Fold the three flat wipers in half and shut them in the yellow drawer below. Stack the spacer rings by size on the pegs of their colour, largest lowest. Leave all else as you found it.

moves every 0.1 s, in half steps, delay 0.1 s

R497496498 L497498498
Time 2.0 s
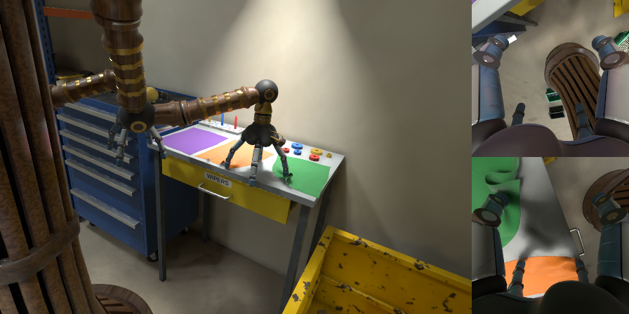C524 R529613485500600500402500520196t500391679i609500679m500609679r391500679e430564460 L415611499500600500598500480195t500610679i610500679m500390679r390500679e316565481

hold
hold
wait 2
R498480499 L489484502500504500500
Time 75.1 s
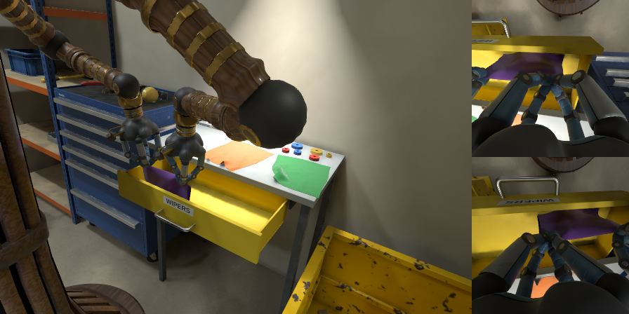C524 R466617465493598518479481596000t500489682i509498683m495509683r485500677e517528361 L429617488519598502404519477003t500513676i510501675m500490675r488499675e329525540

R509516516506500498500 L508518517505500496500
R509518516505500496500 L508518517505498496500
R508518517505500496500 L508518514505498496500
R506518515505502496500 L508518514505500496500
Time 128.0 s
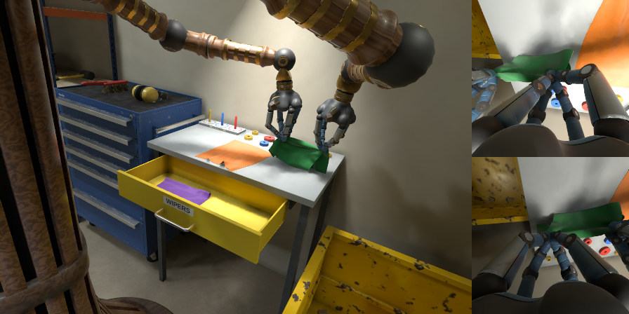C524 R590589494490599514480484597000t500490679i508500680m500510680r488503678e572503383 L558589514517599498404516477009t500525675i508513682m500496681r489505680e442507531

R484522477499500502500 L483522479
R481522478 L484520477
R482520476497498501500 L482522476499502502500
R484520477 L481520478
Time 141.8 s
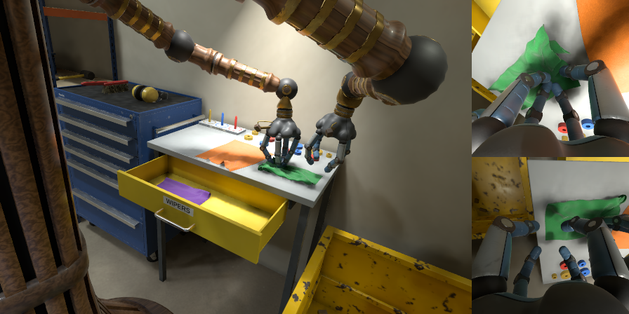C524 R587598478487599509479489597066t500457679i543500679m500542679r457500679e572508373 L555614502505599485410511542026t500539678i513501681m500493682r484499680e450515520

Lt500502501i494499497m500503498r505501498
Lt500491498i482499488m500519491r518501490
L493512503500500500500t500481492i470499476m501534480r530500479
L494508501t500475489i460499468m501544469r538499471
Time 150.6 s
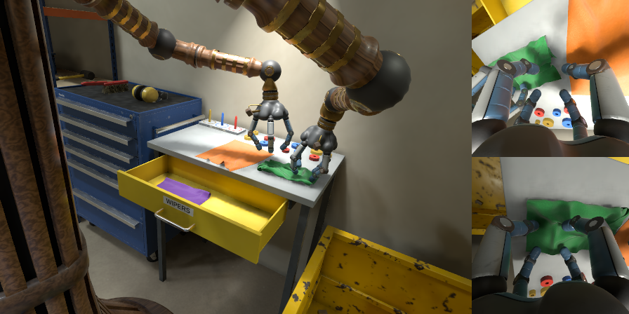C524 R577613488483598507463487592070t500455679i544500679m500545679r455500679e566514384 L544599509512598484402514512068t500544679i544500678m500456679r456500679e432516532

R496506499
hold
R496504499502500501500
hold
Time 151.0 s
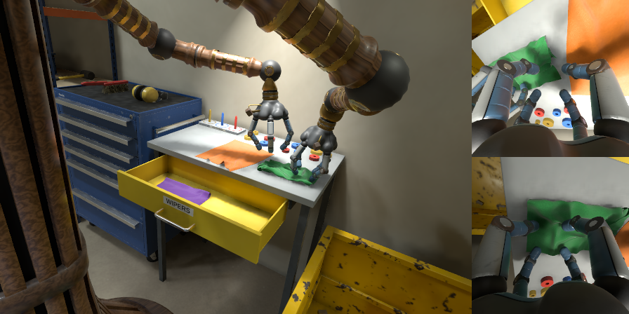C524 R577613487483598506463488592069t500456679i544500679m500545679r456500679e566514385 L544599509512598484402514512068t500544679i544500678m500456679r456500679e432516532

hold
R497504501t500504500i495500500m500495500r504500500
R500506500
R501506498t500504500i495500500r505499500
R502506497t500498500i495500500m500495500r505499500
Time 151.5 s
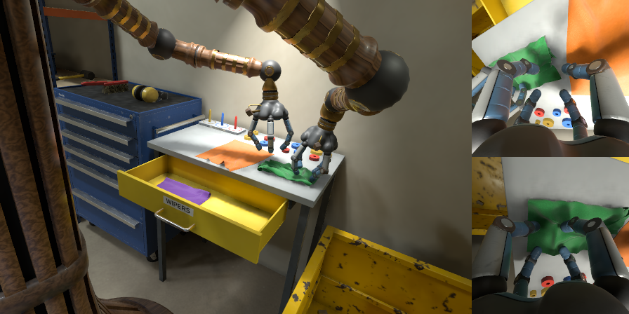C524 R577613487483598506463488592063t500458679i541500679m500541679r458501679e566514385 L544599509512598484402514512068t500544679i544500678m500456679r456500679e432516532

R502506497i495500500m500495500r505499500
R504506498i495500500m500495500r504499500
R503506495i495500500m500495500r504498500
R503506495i495500500m500495500r504498500
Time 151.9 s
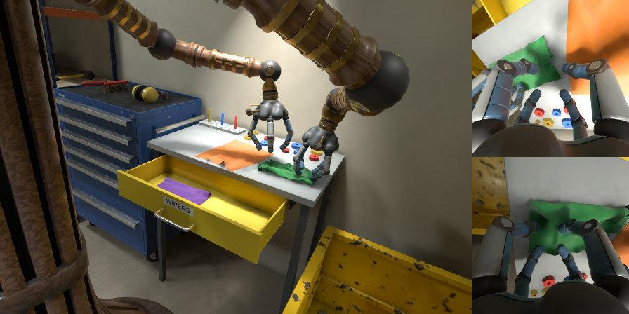C524 R578613487483598507463487592057t500459677i535500679m500535679r463502678e566514385 L544599509512598484402514512068t500544679i544500678m500456679r456500679e432516532

R504506493i495500500m500495500r504498500
R504506493i495500500m500495500r504498501
R506506494i495500500m500495500r504498501
R506508494i495500500m500495500r504498501
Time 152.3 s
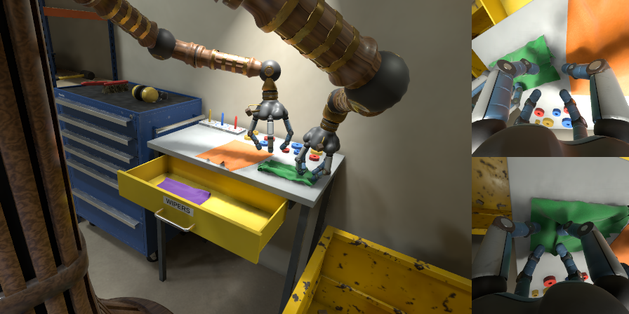C524 R579613487483598507463487592050t500460677i529500679m500530679r467502679e566515384 L544599509512598484402514512068t500544679i544500678m500456679r456500679e432516532

R504508493i494500500m500495500r505497500
R505508492i494500500m500495500r505497500
R505508492i494500500m500495500r505497500
R507508493i494500499m500494499r505497500
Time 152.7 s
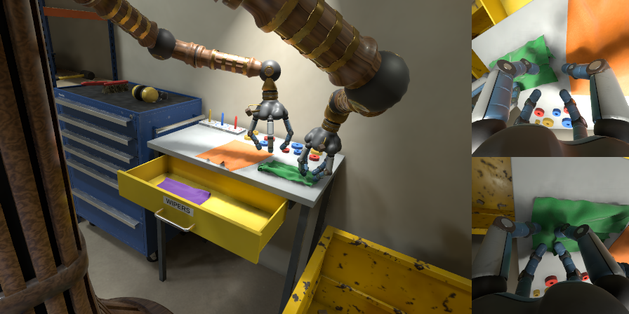C524 R580614486483598507463487592043t500462676i523500679m500524679r473503679e566515384 L544599509512598484402514512068t500544679i544500678m500456679r456500679e432516532

Ri494500500m500494500r504497501
Ri494500500m500495500r504497501
Ri494500500m500495500r505497500
Ri494500500m500494500r505497500
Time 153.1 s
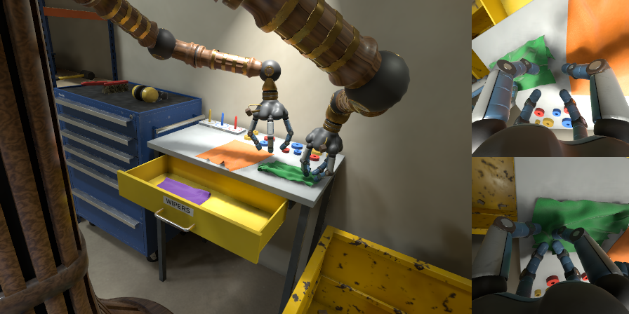C524 R581614486483598507463487592036t500462676i516500680m500518679r478503679e566515384 L544599509512598484402514512068t500544679i544500678m500456679r456500679e432516532

Ri494500500m500494500r506497500
Ri493500499m500494499r505498500
Ri492501500m501493499r505498500
Ri491501500m501492499r505498500
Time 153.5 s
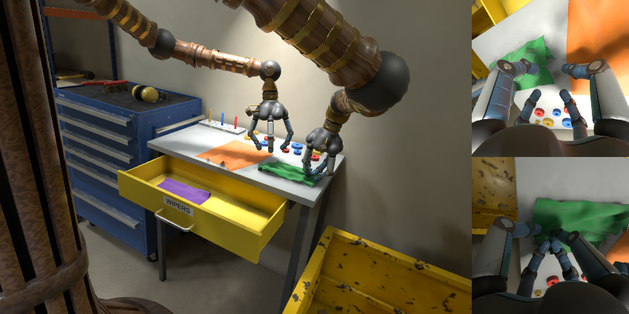C524 R581614486483598507463487592032t500462676i511499680m498514680r484501679e566515384 L544599509512598484402514512068t500544679i544500678m500456679r456500679e432516532

Ri491501499m502491500r506499500
Ri495501498m503496497r507499499
Rr507500498
Rr509500500
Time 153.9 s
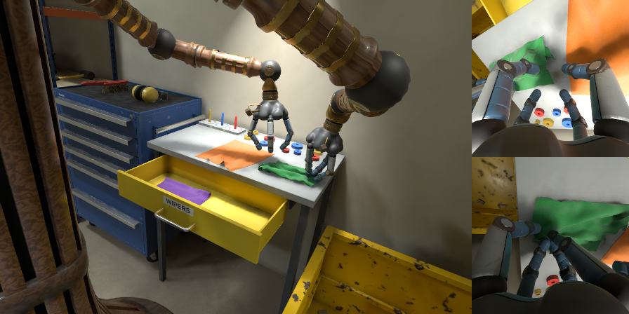C524 R582614486483598507463487592033t500461677i508498682m497513682r488500681e566514384 L544599509512598484402514512068t500544679i544500678m500456679r456500679e432516532

Rr509500500
Rt500496502i495502498m502494497
Rt500506498i480502489m501481489r515500488
Rt500516494i466502478m500468479r527500477
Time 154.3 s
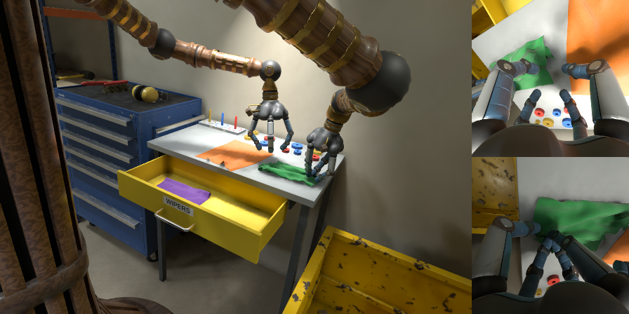C524 R582613486483598507463487592034t500460677i509498682m500514681r494500682e566514384 L544599509512598484402514512068t500544679i544500678m500456679r456500679e432516532

Rt500522490i457503468m500459469r536500467
Rt500516493i457505471m501461471r537501470
Ri458507470m501463472r541504473
Rt500505499i457508469r542505473
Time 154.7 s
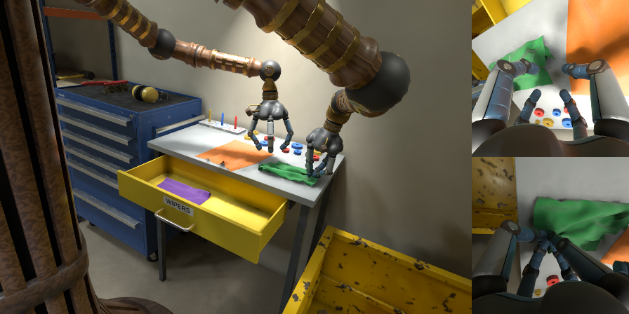C524 R582614486483598508463486592009t500478670i505492681m499506678r493495679e566515384 L544599509512598484402514512068t500544679i544500678m500456679r456500679e432516532

Ri457508469m499466475r544505472
Rt500505498m498466476r544505469
Rt500506497m497464477r545504468
Rt500508496m496463476
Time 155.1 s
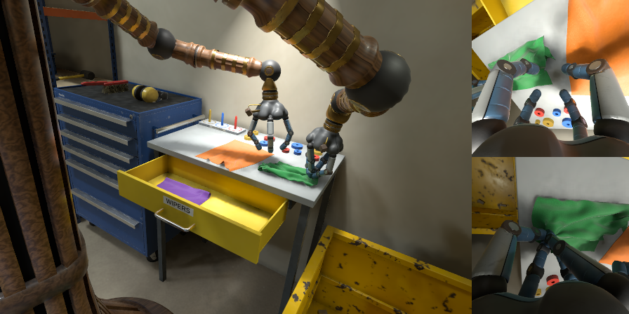C524 R582613486483598507463487592005t500477672i502488679m506501677r494498682e566514384 L544599509512598484402514512068t500544679i544500678m500456679r456500679e432516532

Ri468511475
Rt500505498i497511497m488486491r525490480
Rt500500501i511510510m486501502r511488492
Rt500496503i519510516m486507507r501488500
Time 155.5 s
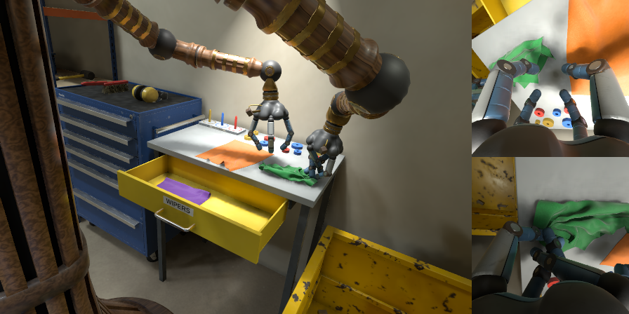C524 R582615486482598507463487592000t500480672i467490656m514478665r516512669e566515384 L544599509512598484402514512068t500544679i544500678m500456679r456500679e432516533

Rt500501503
Rt500504501i515511513m486500501r504488498
Rt500506498i508511507m486495497r512489492
Rt500507496i503512503m486490493r516489488
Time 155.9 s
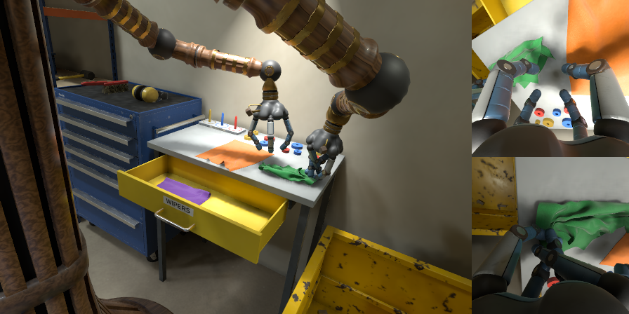C524 R581615486482598507463487592000t500482674i472488660m514483668r511511672e566515384 L544599509512598484402514512068t500544679i544500678m500456679r456500679e432516533

Rt500508495i500512500m486487490r519489485
Rt500509494i497512498m486484487r522490483
Rt500510494i497513498m486483486r521490483
hold
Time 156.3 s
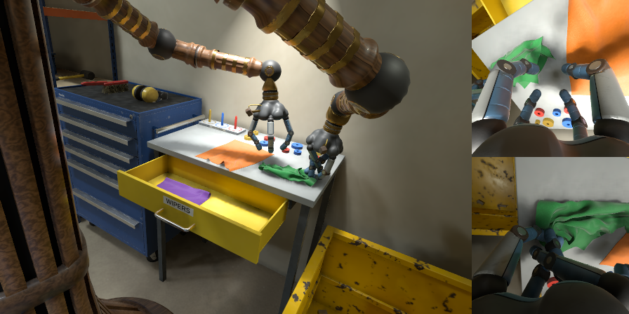C524 R581615486482598507463487592000t500484672i468487655m514481666r514510670e566515384 L544599509512598484402514512068t500544679i544500678m500456679r456500679e432516533

R498498499t500508496i502513503
Rt500507498i509513509m485493495r512490491
Rt500501501i517513515m485501502r503490498
Rt500499502i520513517m485504504r500490500
R498496499
Ri516512513
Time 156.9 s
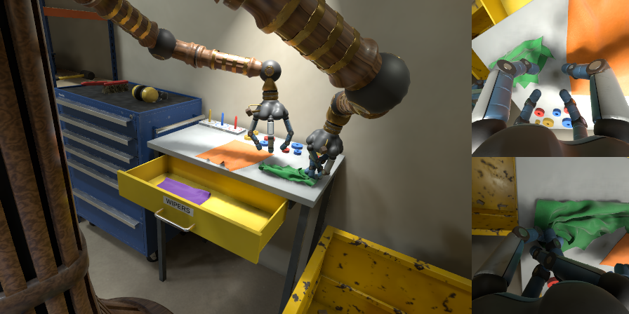C524 R582615486482598507463487592000t500486673i470488658m514481667r513510671e566515384 L544599509512598484402514512068t500544679i544500678m500456679r456500679e432516533

R496496499i514512512
R496496499
hold
Rr504490498
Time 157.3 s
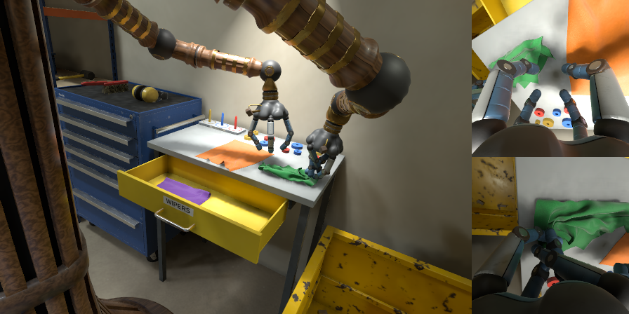C524 R582614485482598507463487592000t500486674i472488659m515483668r512510672e566515384 L544599509512598484402514512068t500544679i544500678m500456679r456500679e432516533

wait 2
R500494500
R500490500
R501486498t500501499i511512510m485498500r507490496
R501482498t500503498i508512507m485495497r511490493
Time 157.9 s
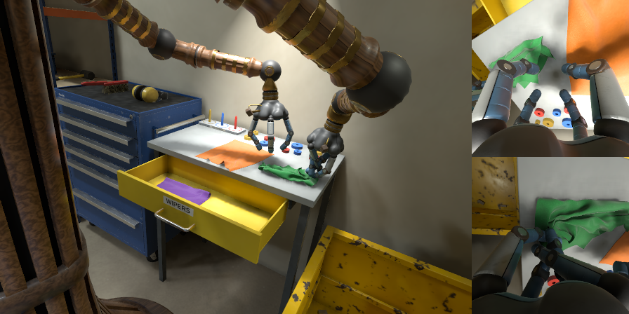C524 R582613486482598507463487592000t500486674i472488660m515483668r511510673e566515384 L544599509512598484402514512068t500544679i544500678m500456679r456500679e432516532

R503480499t500506496i506512505m485492494r515490489
R502478501t500508495i503512504m485489492r520490485
R501478498t500509494i508511501m486494489r515490481
R501478498t500511493i506511498m486491486r516490479
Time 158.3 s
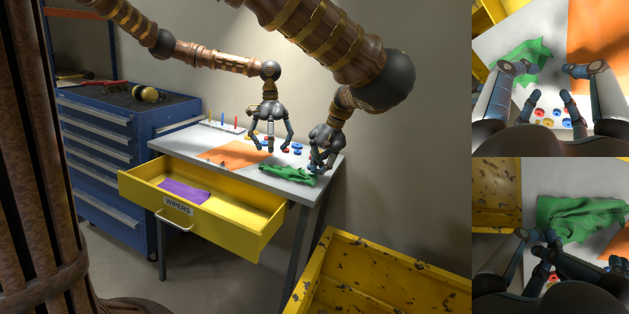C524 R583609486482598507463487592000t500488673i470489658m515481667r513510671e567513383 L544599509512598484402514512068t500544679i544500678m500456679r456500679e432516532

R503480499t500505497i513510506m486499494r507489489
R502484501t500496504i524508520m486510507r498490501
R498490499t500489507i530507526m487517513r491490506
Rt500485508i531507525m487521514r488491508
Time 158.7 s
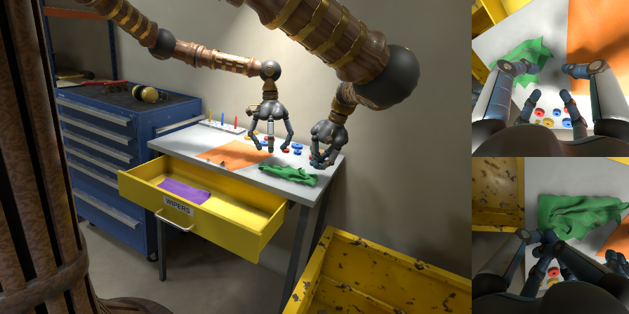C524 R584606486482598507463487592000t500492671i475491655m514484663r509510669e568511382 L544599509512598484402514512068t500544679i544500678m500456679r456500679e432516532

hold
Rm489508505
R497496501i513505508m494502501r503494498 L496498499
R498486499t500497500i519505508m494508502r496494499 L490496501500494500500
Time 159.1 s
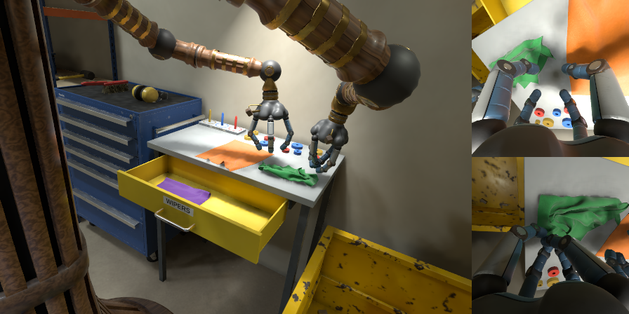C524 R584606485482598507463487592008t500477679i493493671m509504676r493508679e568511382 L544599509512598484402514512068t500544679i544500678m500456679r456500679e432516532

R501474496t500490501i537502511m494523503r477494503 L483494501502488501500
R504466491498504499500t500484501i546502509m495528501r470498500e508482498 L474492502504480505500
R506462487498508499500t500487500i528504501m496527500r473498499e512476493 L468490501503474507500
R512470479498516496500i516504498e510484485 L467490502503470507500
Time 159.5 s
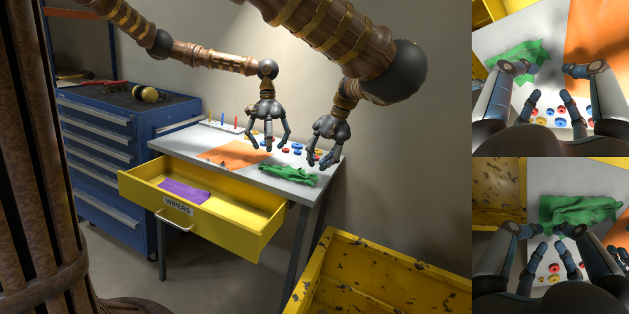C524 R585600484483598507465487593043t500464680i531495681m503527678r471504679e570509380 L540598510512598487401512500068t500544679i544500678m500456679r456500679e429516534

R516482472494522494500r493497500 L466492501504470508500
R520488470494526494500 L466492504504472508500
R520488470494528494500 L467490502504472508500
R521490468493528493500i500501500r500499500 L467490502504472508500
